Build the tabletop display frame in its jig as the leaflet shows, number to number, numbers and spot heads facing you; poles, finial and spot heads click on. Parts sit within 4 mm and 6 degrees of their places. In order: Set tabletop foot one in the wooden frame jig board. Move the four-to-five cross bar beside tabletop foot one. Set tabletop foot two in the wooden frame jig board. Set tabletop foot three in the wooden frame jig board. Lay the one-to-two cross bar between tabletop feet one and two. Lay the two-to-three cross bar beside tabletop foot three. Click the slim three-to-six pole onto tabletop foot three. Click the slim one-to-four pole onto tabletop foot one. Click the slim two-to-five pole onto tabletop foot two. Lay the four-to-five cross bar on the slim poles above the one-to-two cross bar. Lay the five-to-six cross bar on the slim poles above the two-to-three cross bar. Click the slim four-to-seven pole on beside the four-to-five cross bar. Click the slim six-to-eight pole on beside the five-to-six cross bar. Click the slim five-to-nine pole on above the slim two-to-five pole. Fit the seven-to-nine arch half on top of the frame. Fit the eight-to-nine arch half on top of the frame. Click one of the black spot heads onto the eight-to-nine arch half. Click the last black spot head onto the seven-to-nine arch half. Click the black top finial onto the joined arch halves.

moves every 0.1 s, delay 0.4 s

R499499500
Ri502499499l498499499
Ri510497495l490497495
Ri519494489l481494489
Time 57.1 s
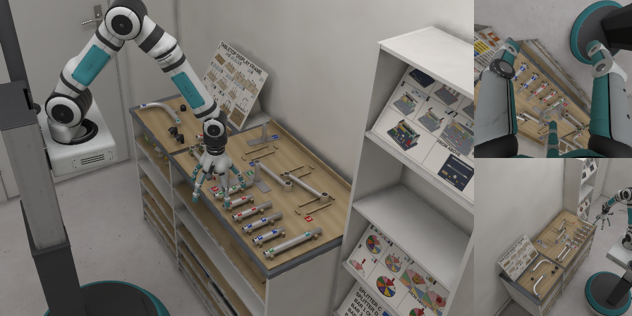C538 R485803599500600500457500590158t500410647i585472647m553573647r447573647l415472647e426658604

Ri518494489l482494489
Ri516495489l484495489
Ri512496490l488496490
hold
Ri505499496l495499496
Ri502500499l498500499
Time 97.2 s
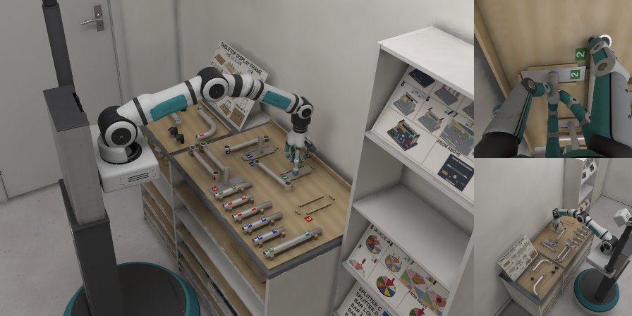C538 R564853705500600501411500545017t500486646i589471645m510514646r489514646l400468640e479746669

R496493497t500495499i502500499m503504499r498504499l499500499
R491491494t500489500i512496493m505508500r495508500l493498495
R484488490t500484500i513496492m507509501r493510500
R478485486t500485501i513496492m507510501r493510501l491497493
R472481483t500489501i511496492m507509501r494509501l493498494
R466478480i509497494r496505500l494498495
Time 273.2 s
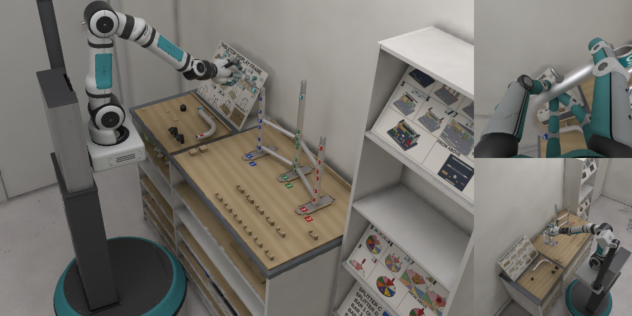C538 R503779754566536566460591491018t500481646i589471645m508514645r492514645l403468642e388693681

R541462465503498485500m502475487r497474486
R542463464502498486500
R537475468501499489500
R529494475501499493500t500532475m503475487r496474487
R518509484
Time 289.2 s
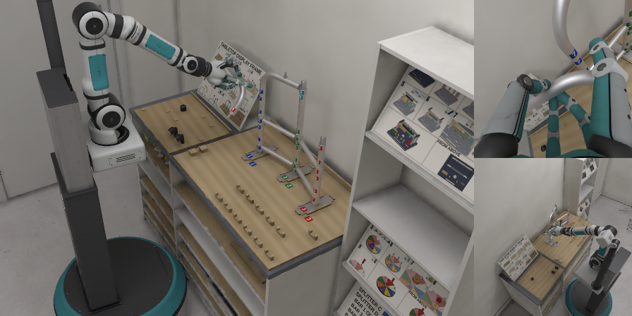C538 R501778742577545545453588491017t500480646i589471645m508513645r492513645l411471645e376693676

R533483465502505490500
R535489465502505491500m508476489
R536493465501504492500
R537494465501504492500
R537495465501504492500
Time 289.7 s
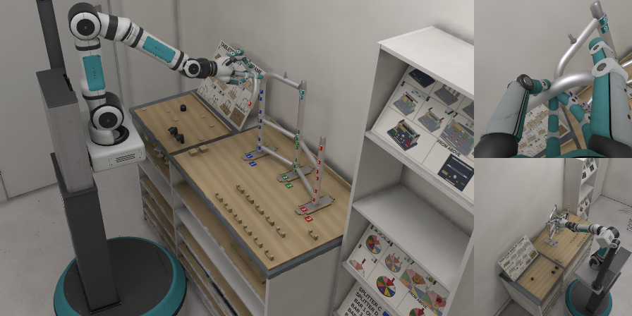C538 R513763727587525542473596500017t500480646i589471645m508513645r492513646l411471645e376693676

R537496465501504492500
R537495465501503492500
R537495465500503492500
R536495466500503491500
R536495466500502491500
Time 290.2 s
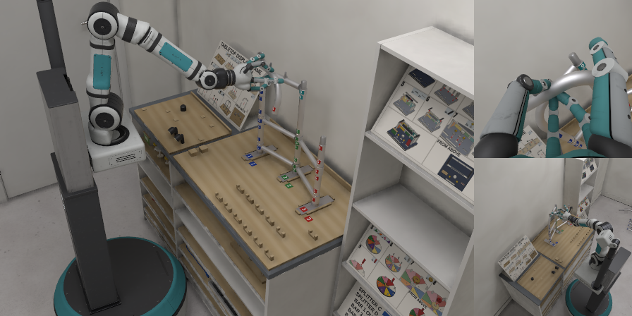C538 R535759707593509536489599504017t500480646i589471645m508513645r492513646l411471645e396694679

R536496466500502492500
R536497465500502492500
R531500470500502493500
R524504476500502494500
R514507486
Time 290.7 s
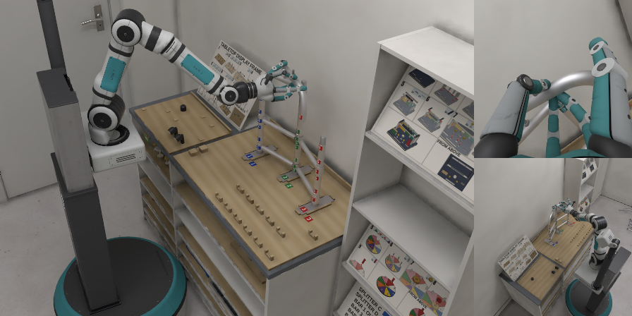C538 R554756691595496532503600504017t500480646i589471645m508513645r492513646l411471645e413699676

R505510494
R499507499
R498502500
hold
hold
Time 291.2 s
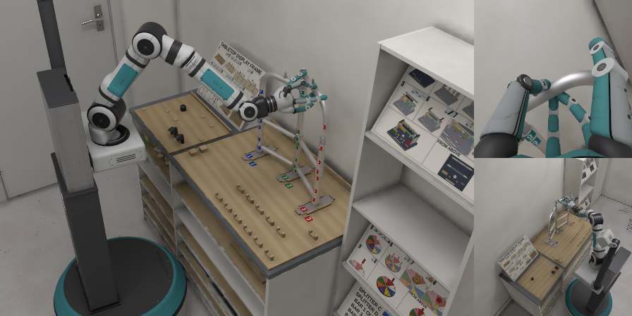C538 R570758677594486530513599504017t500480646i589471645m508513645r492513646l411471645e429707670

hold
hold
R498499501
Rt500534474m509476489r496472485
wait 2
R499499500500500502500
R499501501498500506500
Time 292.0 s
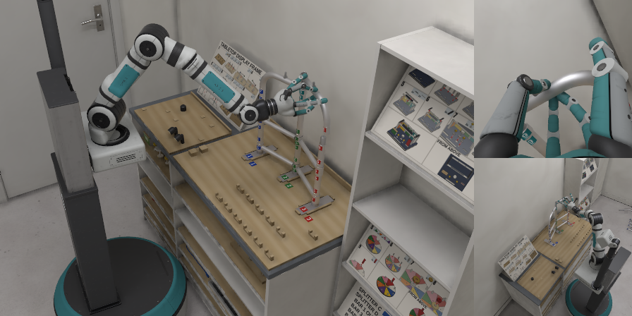C538 R570760677594486530514599504017t500480646i589471645m508513645r492513646l411471645e430708670

R499502501497500509500
R499503500498500507500
R499504499
R499505500
R499505500
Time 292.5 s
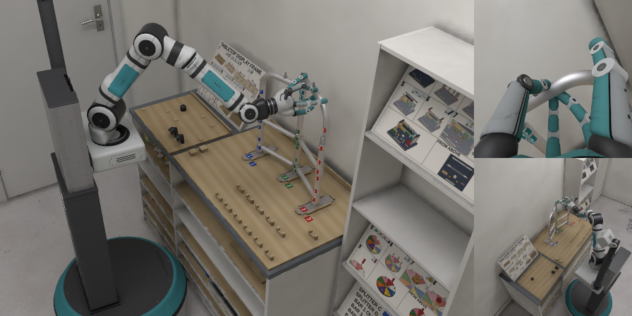C538 R570761677595492530508600502017t500480646i589471645m509513645r492513646l411471645e428706671

R499505500
R499505499
R499504500
R499504500
R499504500
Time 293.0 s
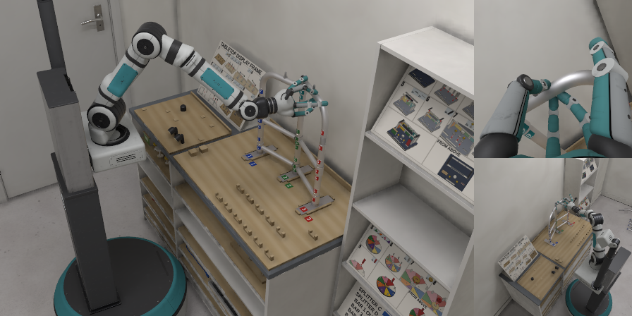C538 R570764677595496530503600501017t500480646i589471645m509513645r492513646l411471645e428707671

R499504500
R498505500
R498505500
R499505499
R499504499
